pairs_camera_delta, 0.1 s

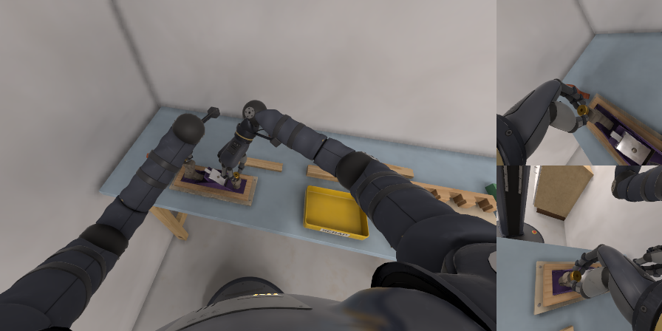R -43 30 687, 0 58 81, -71 57 -41, 18, tips 15 28 124, 24 61 126, 6 61 125, -10 43 56, -22 41 51. L -213 -33 668, 0 58 82, 80 49 -35, 18, tips 15 -29 124, 24 -62 126, 6 -62 125, -11 -43 56, -22 -42 51. Base. Head -9 55. Camera 678, 0 -58 -82

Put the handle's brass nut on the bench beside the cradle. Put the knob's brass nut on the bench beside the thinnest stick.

R: position x=+0 y=-8 z=-11 grip=-15 thumb thumb_x=+2 thumb_y=+11 thumb_z=-2 index index_x=-2 index_y=-8 index_z=-3 middle middle_x=+0 middle_y=-3 middle_z=-1 ring ring_x=+0 ring_y=+0 ring_z=+0 little little_x=+0 little_y=+0 little_z=+0 | L: position x=+0 y=-8 z=-11 grip=-15 thumb thumb_x=+1 thumb_y=-9 thumb_z=-2 index index_x=-2 index_y=+7 index_z=-2 middle middle_x=+0 middle_y=+3 middle_z=-1 ring ring_x=+0 ring_y=+0 ring_z=+0 little little_x=+1 little_y=+1 little_z=+1 | base forward=+0 left=+0 turn_left=+0.0
